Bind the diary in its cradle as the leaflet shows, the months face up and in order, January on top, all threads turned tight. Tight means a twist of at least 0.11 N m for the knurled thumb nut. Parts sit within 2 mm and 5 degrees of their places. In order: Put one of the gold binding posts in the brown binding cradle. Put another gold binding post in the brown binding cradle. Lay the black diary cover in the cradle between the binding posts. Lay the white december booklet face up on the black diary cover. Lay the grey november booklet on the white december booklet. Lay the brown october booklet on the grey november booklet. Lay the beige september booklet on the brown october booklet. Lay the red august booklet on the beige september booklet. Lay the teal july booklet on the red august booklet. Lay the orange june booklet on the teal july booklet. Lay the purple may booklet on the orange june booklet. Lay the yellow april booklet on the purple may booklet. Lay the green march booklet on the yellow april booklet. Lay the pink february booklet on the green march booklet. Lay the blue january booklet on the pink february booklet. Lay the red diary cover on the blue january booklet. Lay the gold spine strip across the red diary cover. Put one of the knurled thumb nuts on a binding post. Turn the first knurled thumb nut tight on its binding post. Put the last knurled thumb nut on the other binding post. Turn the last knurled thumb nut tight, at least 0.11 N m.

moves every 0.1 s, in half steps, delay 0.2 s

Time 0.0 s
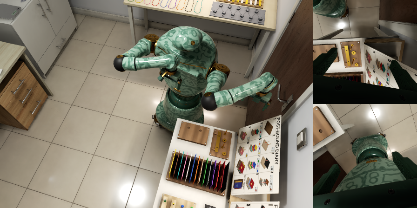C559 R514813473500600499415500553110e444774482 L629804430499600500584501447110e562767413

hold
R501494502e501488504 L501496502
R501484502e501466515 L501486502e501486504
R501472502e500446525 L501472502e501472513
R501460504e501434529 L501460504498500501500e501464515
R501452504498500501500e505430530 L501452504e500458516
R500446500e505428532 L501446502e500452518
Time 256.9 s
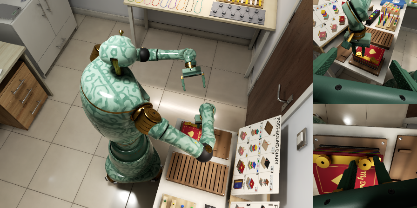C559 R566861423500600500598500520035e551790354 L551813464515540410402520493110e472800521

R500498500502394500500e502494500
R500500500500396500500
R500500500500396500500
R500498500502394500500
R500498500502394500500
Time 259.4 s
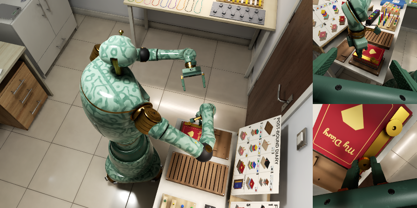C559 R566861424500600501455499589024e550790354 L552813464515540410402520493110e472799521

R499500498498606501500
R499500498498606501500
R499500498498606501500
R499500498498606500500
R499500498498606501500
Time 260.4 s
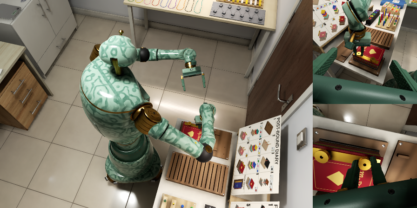C559 R566861423501600501600500495024e550790354 L552813464515540410402520493110e472799521

R498500500500606502500
R498500501500606500500
R498500501500606500500
R498500501500606500500
R498500500500604500500
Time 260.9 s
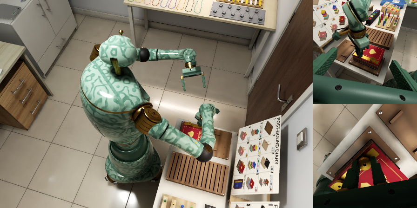C559 R566861423500600500559500419024e551789354 L551813464515540410402521493110e472799521

R500500500500604500500
R500500500500606502500
R500500500498606501500
R500500500498598500500
R498500500498560500500
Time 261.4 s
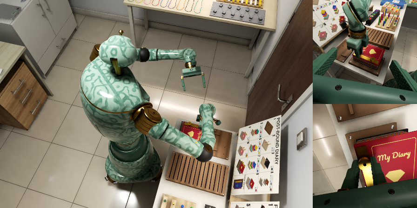C559 R566861424500600501454500411024e551789355 L551813464515540410402521493110e472799521

R498500500500522500500
hold
hold
R499500498500458500511e504494501
R499500498500416500500
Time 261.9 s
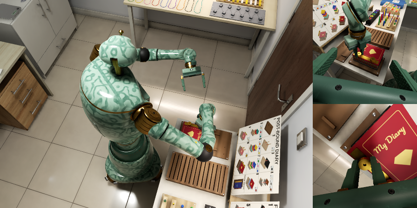C559 R566861424500600501425500434024e551789355 L552813464515540410402520493110e472799521

R498498500500400500500
R500498500500398500500
R500498500500398500500
R499500498500398500500
R499500498502398500500
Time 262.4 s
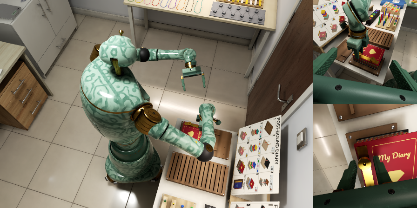C559 R566861423500600500494500400035e551789355 L551813464515540410402521493110e472799521

R500500498502400500500
R500498500500398500500
R500498500500398500500
R500498500500398500500
R500500498500398500500
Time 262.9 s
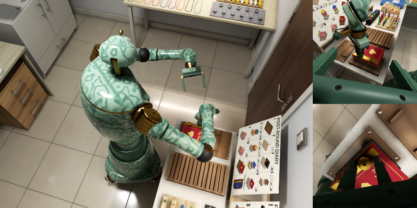C559 R566862423500600501572500431035e551789354 L552813464515540410402521493110e472799521

R500500500500398500500
R500500500502398500500
R500498500502400500500
R500498500500400500500
R500498500500398500500
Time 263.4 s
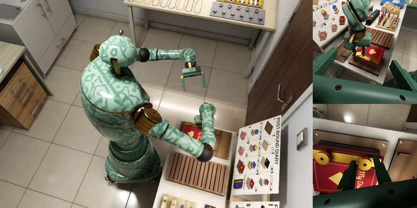C559 R566862423500600500598500520035e551789354 L552813464515540410402520493110e472799521

R500500500502398500500
R500500500502400500500
R500500500502400499500
R500500502502398499500
R498498501500398500500
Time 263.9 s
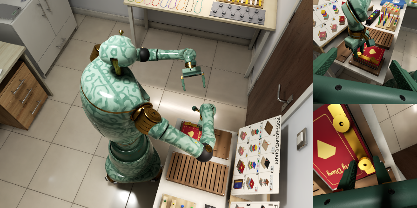C559 R566862423499600500541500591035e551790354 L552813464515540410402520493110e472799521

R498498500500398500500
R500500500502404500500
R500500500500442500500
R498498500500480500500
hold
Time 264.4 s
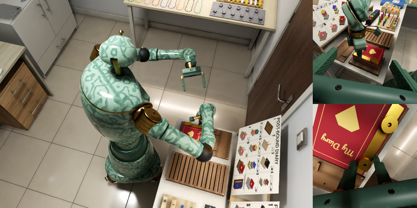C559 R566862424500600500450500587035e551790355 L551813464515540410402521493110e472799521

hold
R500500500500548500466
R500500500498592500500
R498500500498608500500
R498500500498610500500
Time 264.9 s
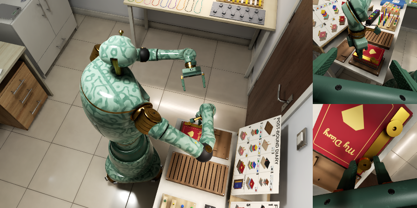C559 R566861424500600500454500589033e551790355 L551813464515540410402521493110e472799521

R498500500500610500500
R500500500500610500500
R498500500498610500500
R498500500498610500500
R498500500498610500500
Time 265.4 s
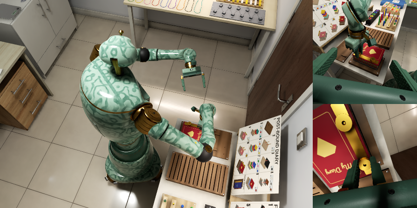C559 R566862424500600501561500579022e551790355 L551813464515540410402521493110e472799521

R499500498500610500500
R499500498500610502500
R498500500498610501500
R498500500498610501500
R498500500500606500500
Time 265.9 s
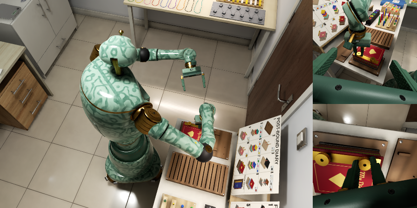C559 R566862423500600501599500487022e551790355 L551813464515540410402521493110e472799521

R498500500500590500500
R498500500500574500500
R498500500500566500500
R498500500498562501500
R498500500498562501500
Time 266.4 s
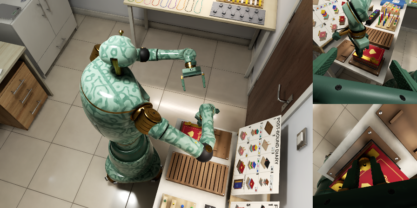C559 R566862423500600501560500420022e551790354 L552813464515540410402520493110e472799521

R500500500500564500500
R498500500500564500500
R498500500500564500500
R500500500498562500500
R500500500498560500500
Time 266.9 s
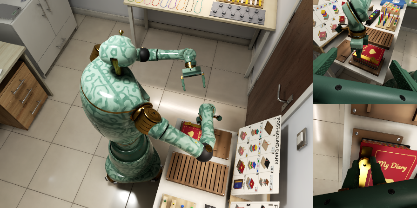C559 R566862424500600500505500400022e551790355 L551813464515540410402521493110e472799521

R498500500500546500500
R500500500500492500500
hold
hold
hold
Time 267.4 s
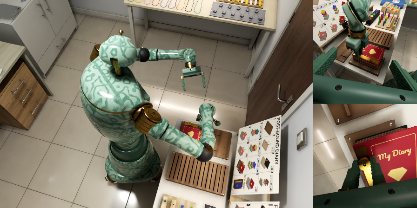C559 R566862424500600500470500405022e551790355 L552813464515540410402521493110e472799521

hold
R498500500500500500523
hold
hold
R500498500
R500496500
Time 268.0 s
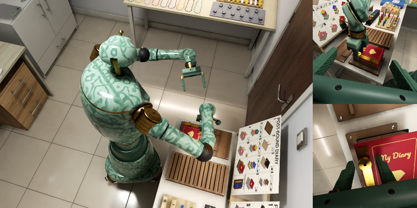C559 R566862424500600500474500403045e551790355 L552813464515540410402520493110e472799521

R500490500
R500480500
R500462500
R500444500
R500430498
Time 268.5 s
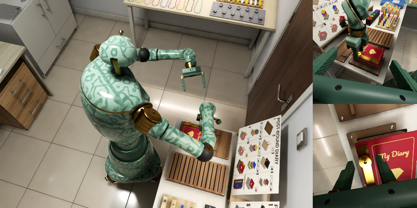C559 R566857424500600500474500403045e552788354 L552813464515540410402520493110e472799521

R500424498
R500428500
R498436500
R498452500
R500468500
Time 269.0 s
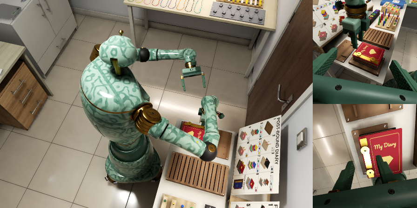C559 R566840424500600500474501403045e554780352 L551813464515540410402521493110e472799521

R500484500
hold
hold
hold
hold
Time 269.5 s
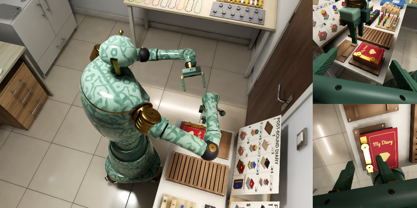C559 R566834424500600500474500403045e555777352 L552813464515540410402520493110e472799521

hold
hold
hold
hold
hold
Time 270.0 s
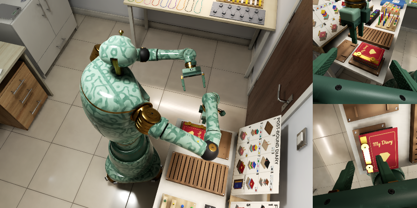C559 R566834424500600500474500403045e555777352 L552813464515540410402521493110e472799521

done
